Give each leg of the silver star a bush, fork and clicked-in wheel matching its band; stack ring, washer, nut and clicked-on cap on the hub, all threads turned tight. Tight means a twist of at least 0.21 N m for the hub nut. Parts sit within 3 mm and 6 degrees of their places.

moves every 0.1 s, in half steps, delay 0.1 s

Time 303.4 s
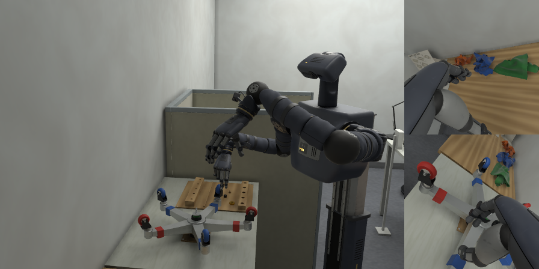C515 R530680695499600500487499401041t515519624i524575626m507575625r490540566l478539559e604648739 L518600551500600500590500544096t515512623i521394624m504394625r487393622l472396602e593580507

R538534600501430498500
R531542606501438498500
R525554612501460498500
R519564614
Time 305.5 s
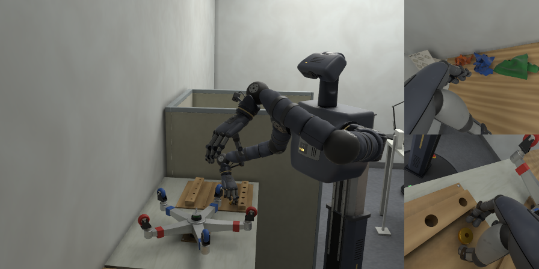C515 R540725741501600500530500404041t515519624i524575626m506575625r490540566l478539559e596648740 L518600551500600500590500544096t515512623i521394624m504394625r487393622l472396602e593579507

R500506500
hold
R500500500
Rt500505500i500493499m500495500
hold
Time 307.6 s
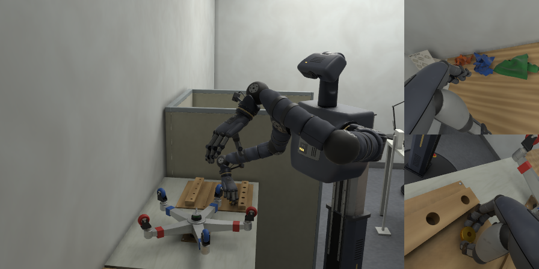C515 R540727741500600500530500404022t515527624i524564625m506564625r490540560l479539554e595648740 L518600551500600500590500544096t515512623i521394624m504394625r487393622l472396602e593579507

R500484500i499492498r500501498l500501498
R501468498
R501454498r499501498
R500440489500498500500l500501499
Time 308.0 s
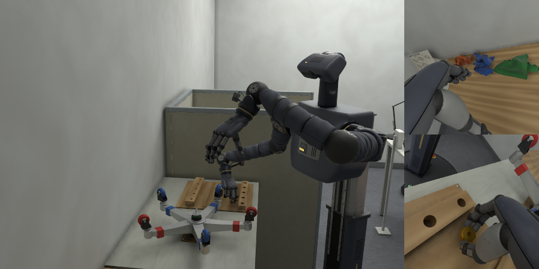C515 R540721741500600500529500404022t515526624i524563625m506564625r490541557l478540552e598646741 L518600551500600500590500544096t515512623i521394624m504394625r487393622l472396602e593579507

R498424475500494500500
R496414450500492500500t501515496m500494498r500502499l500501499
R495414423500490500500t501517495i498490497m500493497
R492424400498488499500t501519495m500492498
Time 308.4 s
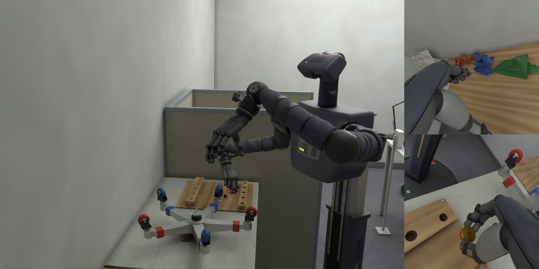C515 R539706733500600500534500406022t515527624i524563625m506563625r490543556l478542551e601642743 L518600551500600500590500544096t515512623i521394624m504394625r487393622l472396602e593579507

R487436387498486499500i498489497
R476448382500486500500
R468458381500486500500t502518495m500492497
R455468379498486499500
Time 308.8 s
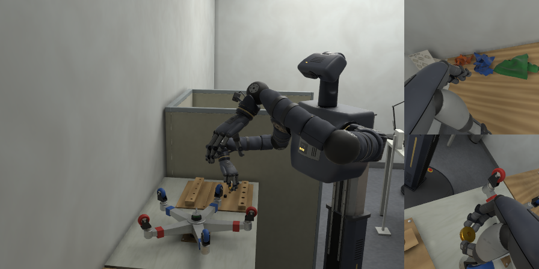C515 R536693709500600501543501410021t515527624i524564626m506563625r490543556l478542551e599643744 L518600551500600500590500544096t515512623i521394624m504394625r487393622l472396602e593579507

R444474381498486499500
R432480388497486501500
R420486399497486501500
R412492408497488501500e369494465
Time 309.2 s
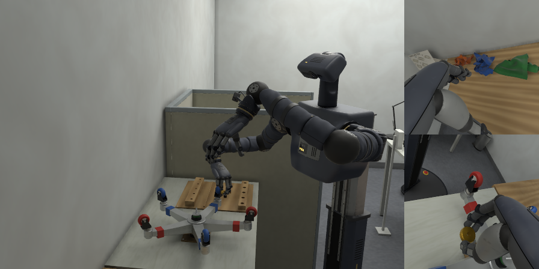C515 R522687683500600501554500416021t515527624i524563626m506563625r490543556l478542551e572644740 L518600551500600500590500544096t515512623i521394624m504394625r487393622l472396602e593579507

R405498418497490501500e376494453
R403502428499490502500
R408506437499492502500
R419508446499494502500
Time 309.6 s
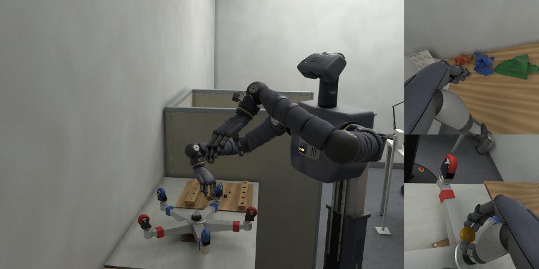C515 R502688667500600500560500420021t515527624i524563626m506563625r490543556l478542551e549646727 L518600551500600500590500544096t515512623i521394624m504394625r487393622l472396602e593579507

R441512460
R461512474
R483508490t502517495
Rt502512497i499492497m500495498
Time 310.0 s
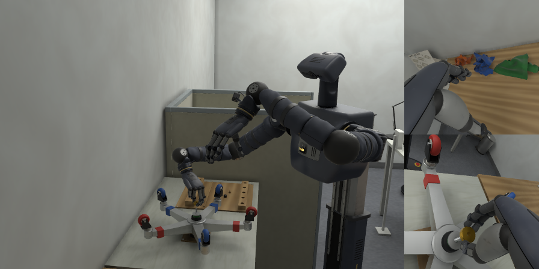C515 R493690660500600500561500421021t515527624i524563626m506563625r490543556l478542551e541648718 L518600551500600500590500544096t515512623i521394624m504394625r487393622l472396602e593580507

hold
hold
R501508503t501513497
R503516503
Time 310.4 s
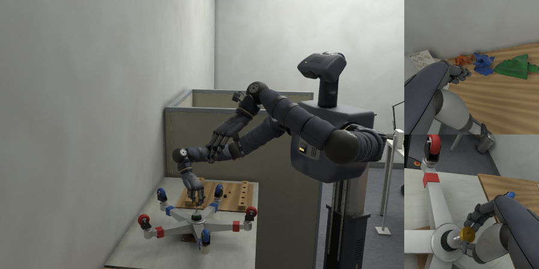C515 R493690661500600500561500421022t515527624i524563625m506563625r490543556l478542551e541648718 L518600551500600500590500544096t515512623i521394624m504394625r487393622l472396602e593580507

R502518501
R500514500
R500510500
R500510500
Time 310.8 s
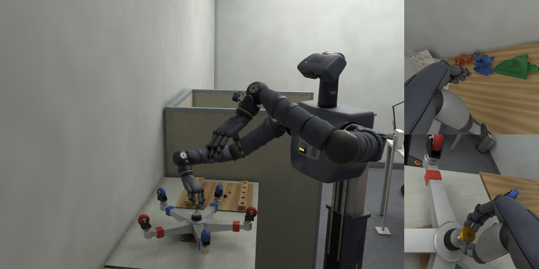C515 R493694661500600500561500421022t515526624i524563625m506563625r490543556l478542551e542649718 L518600551500600500590500544096t515512623i521394624m504394625r487393622l472396602e593580507

R501514498t501514496
R501520498t501517496i498491498m500495498
R500520500t501514496i498492498m500495498
R499516502t501513497m500496498
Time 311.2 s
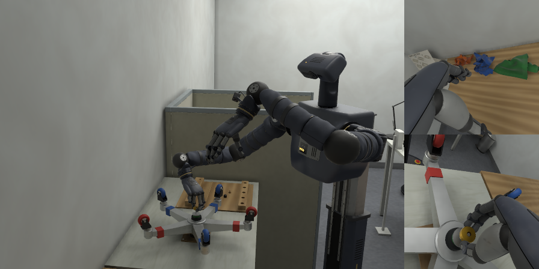C515 R493697661500600500561500421022t515527624i523564625m506563625r490543556l478542551e543650717 L518600551500600500590500544096t515512623i521394624m504394625r487393622l472396602e593580507

R502512501
R502508501m500495498
R502506501
hold
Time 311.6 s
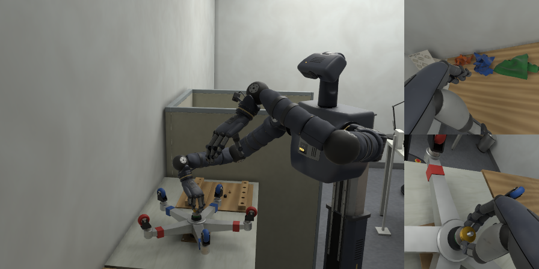C515 R493699661500600500561500421022t514527624i523564625m506564625r490543556l478542551e543650717 L518600551500600500590500544096t515512623i521394624m504394625r487393622l472396602e593580507

hold
Rt502516496i499490497m500493497
R500500500500506500500t503519495i499489497m500492497
R501500503500542500500
R501500503500580500500
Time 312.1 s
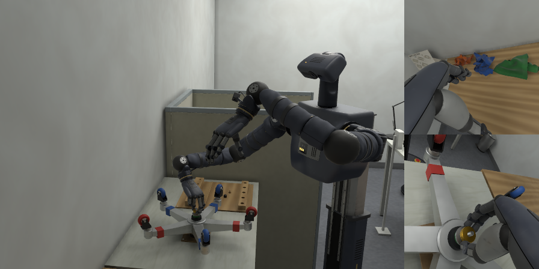C515 R493699661500600500557500418021t514527624i524563625m506563625r490543556l478542551e545651719 L518600551500600500590500544096t515512623i521394624m504394625r487393622l472396602e593580507

R503498503500598500500t503516495m500493497
R503500503500602500500t504518494i498489496m500492496e582516541
R501500503500604500500t504518495m500491496
R502500501500604500500e581528514
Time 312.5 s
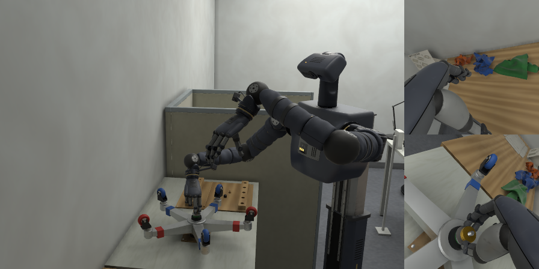C515 R494699661500600501500501400021t513528624i524563625m506565625r490543556l478542551e557653726 L518600551500600500590500544096t515512623i521394624m504394625r487393622l472396602e593580507

R502500501499602502500i498488496
R502498501499602502500e576554466
R502500501500604500500
R502500501500604500500
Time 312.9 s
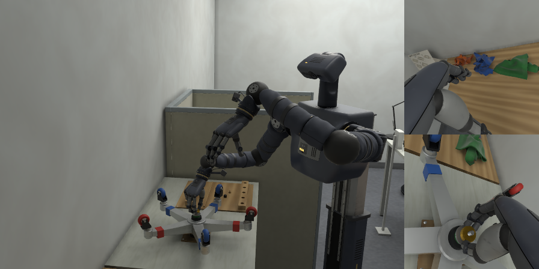C515 R494699661500600500432500426021t514528624i524564625m507565625r490543556l478542551e573661725 L518600551500600500590500544096t515512623i521394624m504394625r487393622l472396602e593580507

R502500501502604501500t505517495e550568389
R502500501502604501500
R503500499501604498500e517546374
R503498499501598498500e492526405
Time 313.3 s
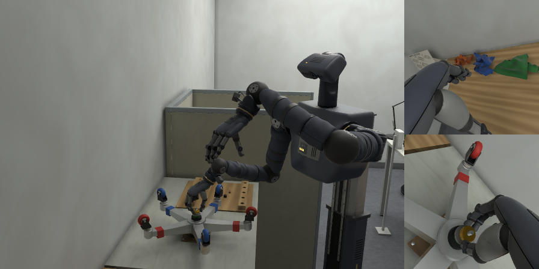C515 R494699661500600499400500502021t516528624i524564625m507564625r490543556l478542551e584676697 L518600551500600500590500544096t515512623i521394624m504394625r487393622l472396602e593579507

R503498499502564501500
hold
hold
Rt502515495m499493497
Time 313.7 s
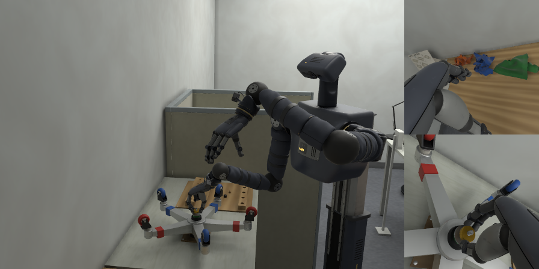C515 R494699661499600500408500538021t516528624i524564625m507564625r490543556l478542551e583678690 L518600551500600500590500544096t515512623i521394624m504394625r487393622l472396602e593579507

Rt502512497i498490497m499494498
Rt500504499i499497499m500498499
Rt500499500i500501500m501501500
Rt500498500i500502500m501502500
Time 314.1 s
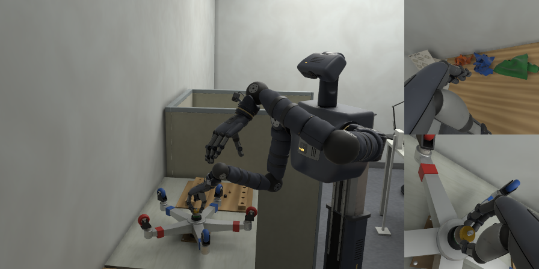C515 R494699661499600500408500538022t516527624i524565625m506564625r490543556l478542551e583678690 L518600551500600500590500544096t515512623i521394624m504394625r487393622l472396602e593579507

Rt500497500i500503500m500503500
Rt500496500i500503500m500504500
Ri500505500m500505500r500498504l501498504
Rt499498500m500504500l500499503
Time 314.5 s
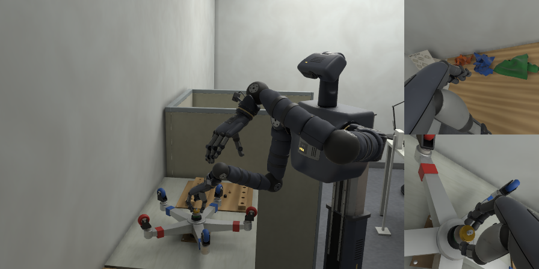C515 R494699661500600500408500538029t516524624i524568625m507568625r490543556l478542551e583678690 L518600551500600500590500544096t515512623i521394624m504394625r487393622l472396602e593579507

Ri499502500r500498507l501498505
Rr500499504l500500503
R500500500500494500500r500500504l500500503
R500500500500458500500r500500502l500500502
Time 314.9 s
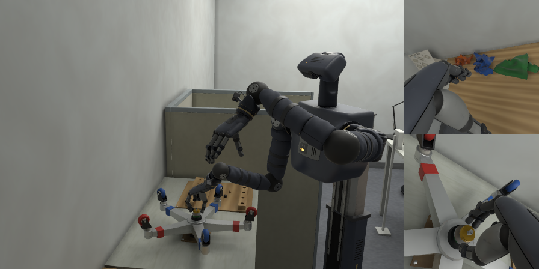C515 R494699661500600500408500538035t515522624i524572626m507572625r490541562l478540556e583678690 L518600551500600500590500544096t515512623i521394624m504394625r487393622l472396602e593579507

R499500502500418500500r500500502e497470610
R500500504500396500500r500500502l501500501
R500498504498392499500l501500501
R500498500498390499500
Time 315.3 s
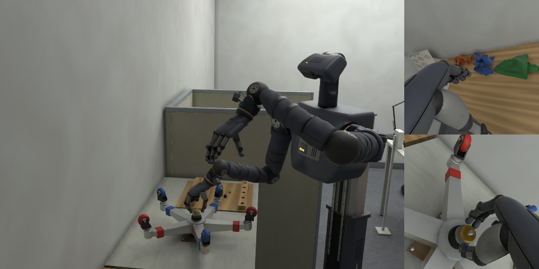C515 R494699661500600501402500480035t515522624i523572626m507572625r490541565l479540558e579669715 L518600551500600500590500544096t515512623i521394624m504394625r487393622l472396602e593580507

R499498497498390499500r500499501l500499501e441414603
R500498500498392499500
R499498502497394501500e426430544
R497498501497394501500
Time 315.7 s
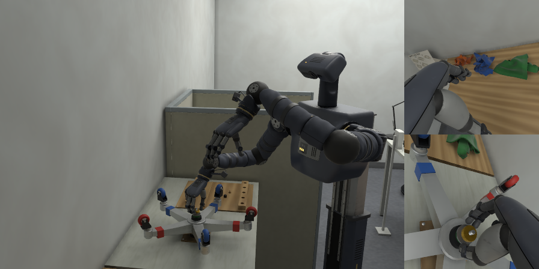C515 R494699661501600501445502416035t515522624i523572626m507572625r490540566l479539560e565652732 L518600551500600500590500544096t515512623i521394624m504394625r487393622l472396602e593579507

R497498501498392499500e422476483
R497496501498390499500
R499496497496398498500t500503500i500495500m500496500
R499496497498436499500t500504500m500495500
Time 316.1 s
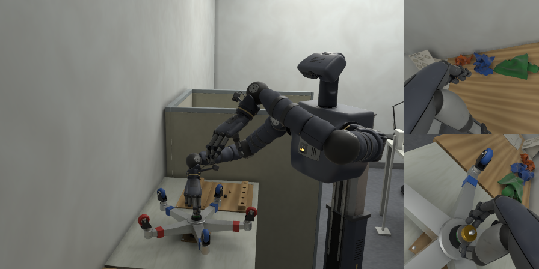C515 R494699661500600501520501402035t515522624i523572626m507572625r490540567l478539560e549648725 L518600551500600500590500544096t515512623i521394624m504394625r487393622l472396602e593580507

R500498500498476499500i500494500m500495500
R502500501t500503500i500494500m500495500
R502500501500500500500t500503500i500494500m500495500
R500500500t500499500i500499499m500499499
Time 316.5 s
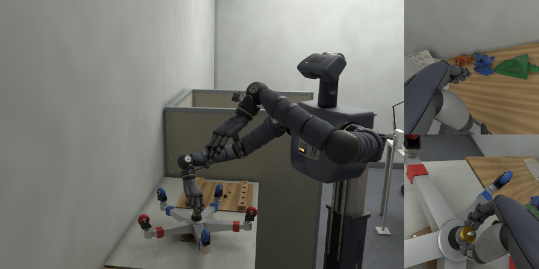C515 R494699661500600499538499408026t515526624i523566626m507567626r490540567l478539560e547648723 L518600551500600500590500544096t515512623i521394624m504394625r487393622l472396602e593580507

Rt501507498i500496498m499496498r500500498l500501499
Rt501515496i499493497m499493497r500500497l501500497
R499500502500508500500t502520494i499490497m499491496r500500497l501501497
R501500503500544500500t502518495m500492497r500500497
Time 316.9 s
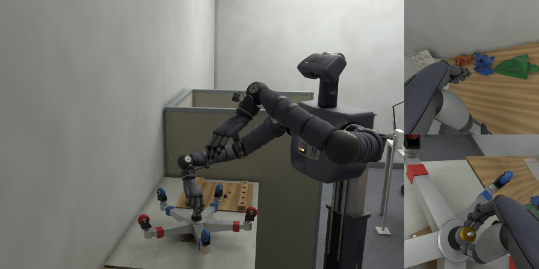C515 R494699661500600500538500407022t515527624i524564625m506565625r490540564l479539558e547648724 L518600551500600500590500544096t515512623i521394624m504394625r487393622l472396602e593580507

R502500501500584500500i498490497m500491497r500500497l501500498
R502500501500604500500r500500497l500500498e576504545
R502500501500608500500r500500497l500500498
R502500501500608500500r500500497l500500498e575526514
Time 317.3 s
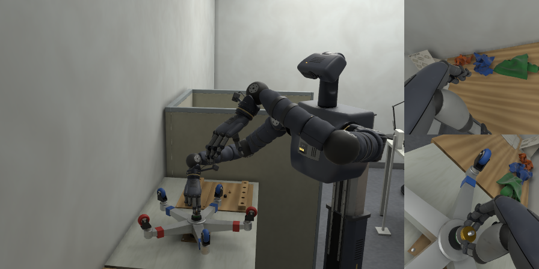C515 R494699661501600500479500402022t514528624i524564625m506565625r490540561l479540555e561649732 L518600551500600500590500544096t515512623i521394624m504394625r487393622l472396602e593579507

R502500501502606501500
R502500501502608501500r500501498l500501498e574572452
R502500501500608500500
R502500501500610500500
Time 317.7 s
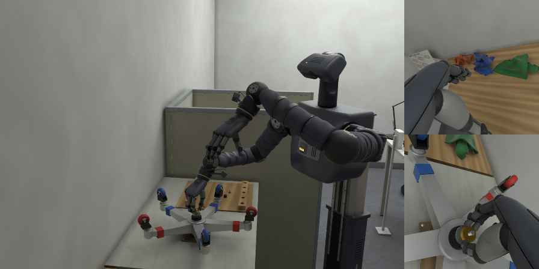C515 R494699661501600500423500436022t515528624i524564625m506565625r490540558l479540553e572657728 L518600551500600500590500544096t515512623i521394624m504394625r487393622l472396602e593580507

R499500502502610501500r500501499l500501499
R502500501503610499500
R502500501503608499500
R502502501503608499500i498488497r499501499e481532380
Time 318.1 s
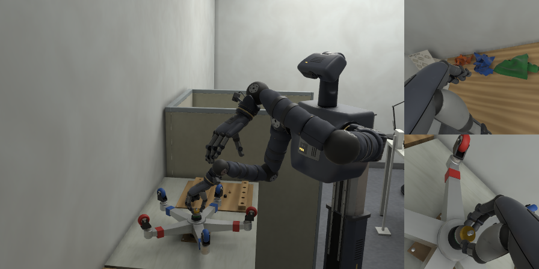C515 R494699661500600499401500511021t516528624i524565625m506565625r490541557l478541552e581674704 L518600551500600500590500544096t515512623i521394624m504394625r487393622l472396602e593579507

R502500501503608499500e461516397
R502500501501608498500
R500500500501600498500
R503500499503564499500
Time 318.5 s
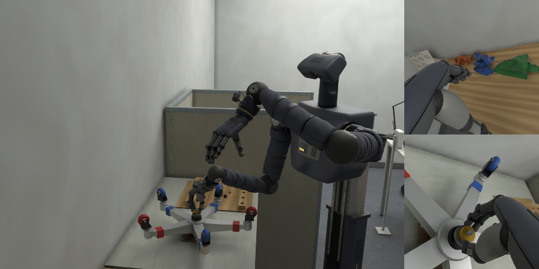C515 R493699661500600499445501584021t516528624i524564626m506564625r490542556l478541551e573678674 L518600551500600500590500544096t515512623i521394624m504394625r487393622l472396602e593580507

hold
R502500501500502500500
hold
Rt500513497i499492498m500495498r500501499
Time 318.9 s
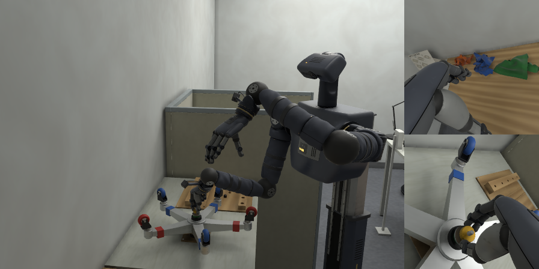C515 R493699661500600500462500593021t516528624i524564626m506564625r490542556l478541551e572678671 L518600551500600500590500544096t515512623i521394624m504394625r487393622l472396602e593580507

Rt500505499i500497499m500498499r500501500
Rt500499500i500501500m500501500r500499500
Rt500498500i500502500m500502500r500499500
Rt500497500i499503500m500503500
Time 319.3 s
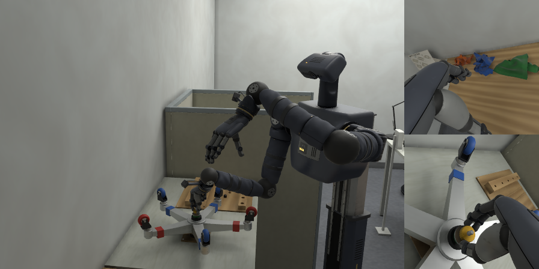C515 R494699661500600500462500593024t516526624i524566626m506565625r490542556l478542551e572678671 L518600551500600500590500544096t515512623i521394624m504394625r487393622l472396602e593580507

Rt500496500i499504500m500504500
Ri500505500m500505500r500499502l500499501
Rt499498500r500499506l501498505
Rr500499505l500499504
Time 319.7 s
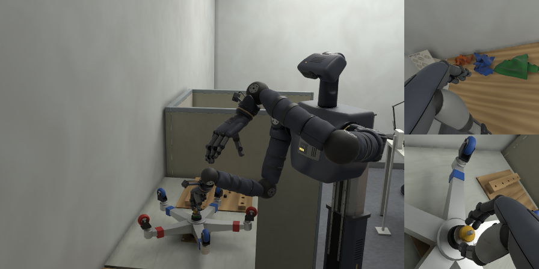C515 R494699661500600500462500592034t516523624i524572626m506571625r490540559l478540553e572678671 L518600551500600500590500544096t515512623i521394624m504394625r487393622l472396602e593580507

Rm500501500l500499503
R500500500500494500500r500500502l500500502e501500513
R500500500500456500500r500500502e517504551
R501500503500416500500r500500502l501500502
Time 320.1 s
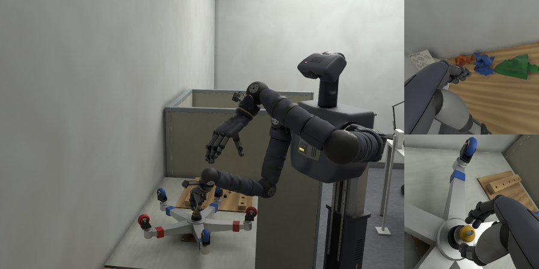C515 R493699661500600500451500587035t515522624i524572626m506572625r490540563l478540557e573678676 L518600551500600500590500544096t515512623i521394624m504394625r487393622l472396602e593580507

R503500503500396500500r500500502
R502498501498394499500r500500502l500500502e529482627
R500498500498392499500r500500502
R500498500499392502500l500500501
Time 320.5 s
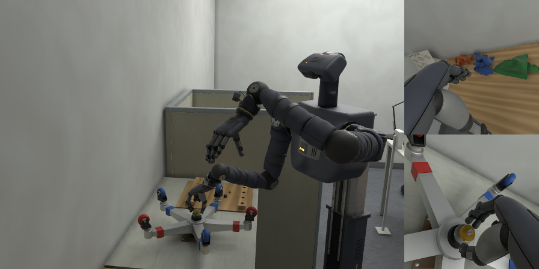C515 R494699661501600500408501538035t515522624i524572626m506572625r490540565l478539559e578677694 L518600551500600500590500544096t515512623i521394624m504394625r487393622l472396602e593580507

R500500500499392502500
R500498500497392501500
R499498502498392499500
R499498502498392499500
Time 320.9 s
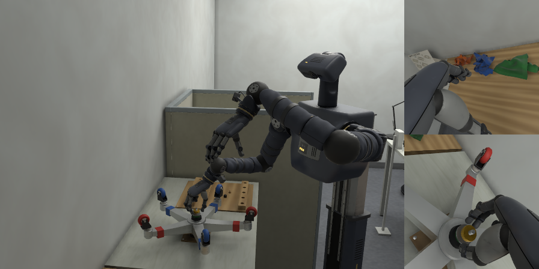C515 R494700661500600501412501452035t515522624i524572626m506572625r490540566l478539559e574660726 L518600551500600500590500544096t515512623i521394624m504394625r487393622l472396602e593580507

R499498502498396499500
R497498503496400500500e431426537
R495498502496402500500
R496496500497400501500e438488477
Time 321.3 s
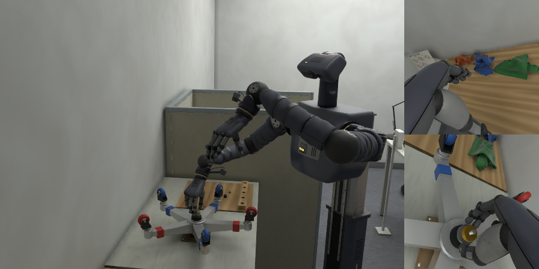C515 R494700661500600501459501409035t515522624i524572626m506572625r490540566l478539559e562646736 L518600551500600500590500544096t515512623i521394624m504394625r487393622l472396602e593580507

R498496499498396499500
R499498497498394499500t500501500i500497499m500499500
R498498499498424499500t500504500i500494499m500495500
R498498499500466500500
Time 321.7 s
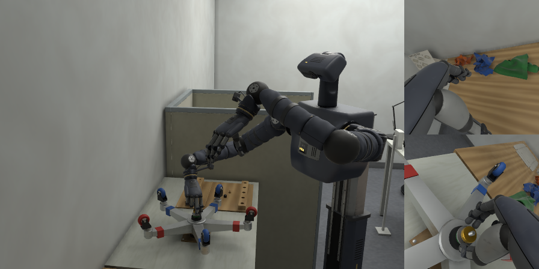C515 R494699661500600500535500406031t515523624i524569625m506570625r490540566l478539559e546645726 L518600551500600500590500544096t515512623i521394624m504394625r487393622l472396602e593579507

R502500501500492500500t500503500i500496500m500495500
Rt500503500i500497500m500495500
Rt500500501i500497500m500495500
Rt500498500i500496500m500501500
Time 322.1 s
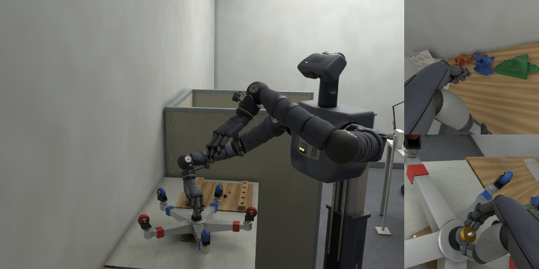C515 R494699661500600499538499408025t515526624i524566625m506566626r490540566l478539559e546645725 L518600551500600500590500544096t515512623i521394624m504394625r487393622l472396602e593579507

Rt501505499i499499500m500497499
R499500502t501513496i499496498m500494497r500500498l501500498
Rt501517496i499494498m500492497r500500497
Rt501513497r500500497l501500497
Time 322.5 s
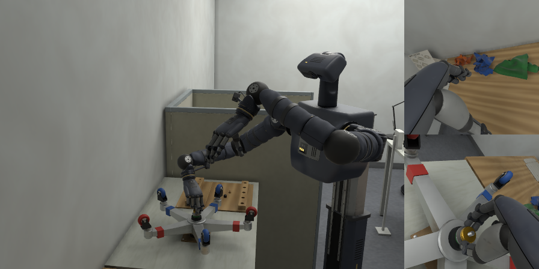C515 R494699661500600500538500408023t515527624i524565625m506565625r490540565l479539558e546645725 L518600551500600500590500544096t515512623i521394624m504394625r487393622l472396602e593579507

R500500500500532500500r500500497
R502500501502574501500r500500497l500500498
R501500503502598501500r500500497l500500498
R502500501500602500500t502515496i498492498m499491497r500500497l500501498e566496545
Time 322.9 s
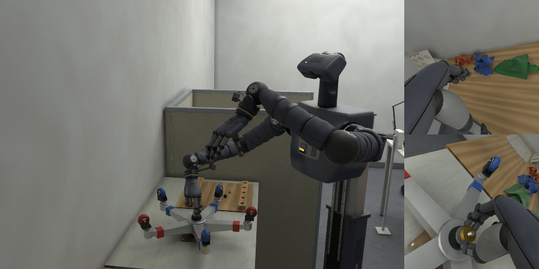C515 R494699661500600501496501400022t514528624i524565625m506565625r490540561l479540555e554643733 L518600551500600500590500544096t515512623i521394624m504394625r487393622l472396602e593579507

R502500501498602499500t503516495i498491497m499490496r500501497l500501498e579536514
R502500501500604500500t503517495m499489496l500501498e585564486
R502500501502606501500r500501498l500501498e582578460
R502500501502606501500i499490497r500501498l500501498
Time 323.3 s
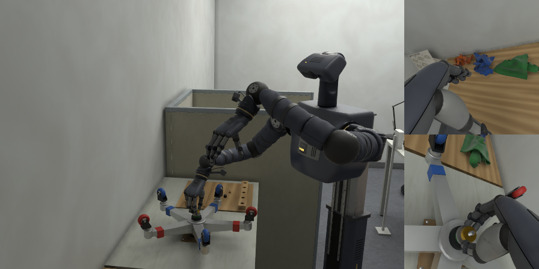C515 R494699661501600500436500423022t515528624i524565625m505565625r490541558l478541553e566650733 L518600551500600500590500544096t515512623i521394624m504394625r487393622l472396602e593580507

R502500501502608501500
R501500503502610501500
R502500501502610501500i498490497r499502499
R502500501503610499500
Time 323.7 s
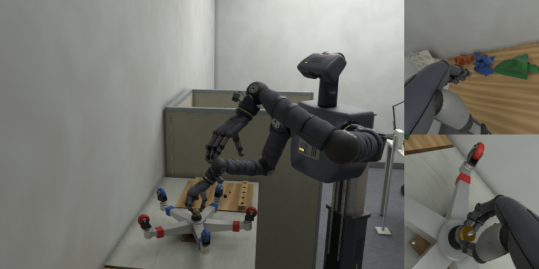C515 R494699661500600499400500491021t516528624i525565625m505564625r490542556l478542551e578667717 L518600551500600500590500544096t515512623i521394624m504394625r487393622l472396602e593579507

R502500501501608498500
R503500499501608498500t500514496i498491497m501493497e471526384
R502500501503608499500t499512497i498492498m501494498e455512399
R500500500503608499500t499514496m500493497
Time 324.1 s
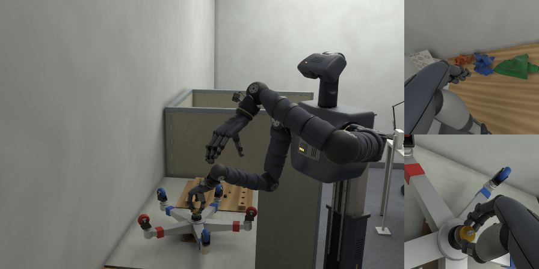C515 R494699661500600499430500571021t516528624i524565625m506564625r490543556l478542551e576678685 L518600551500600500590500544096t515512623i521394624m504394625r487393622l472396602e593580507

R501500498501584498500t499513497m500494498
R503500499501542498500t500512497i499494498m500495498
Rt501513497i499493498m500494498
Rt501514496i499491498m500492497
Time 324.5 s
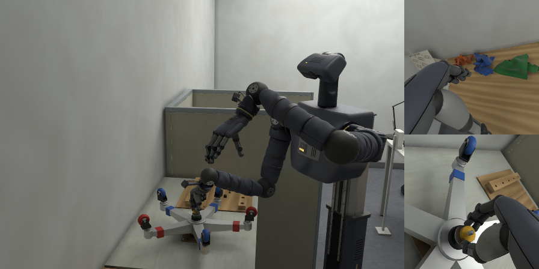C515 R494699661500600500463500593022t515528624i524565625m506565625r490543556l478542551e571678673 L518600551500600500590500544096t515512623i521394624m504394625r487393622l472396602e593580507

Rt501516495i498491497m499491496
Rt500508498i499495499m500496499
Rt499500500i500501500m500501500
Rt500498500i500502500m500502500
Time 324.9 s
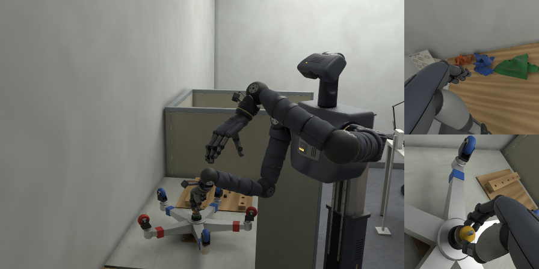C515 R494699661500600500463500593023t515527624i524565625m506565625r490543556l478542551e571678672 L518600551500600500590500544096t515512623i521394624m504394625r487393622l472396602e593580507

Rt500497500i500503500m500503500
Rt500496500i500503500m500504500
Rt500496500i500504500m500505500r500499502l500499501
Rm500504500r501497503l501497503
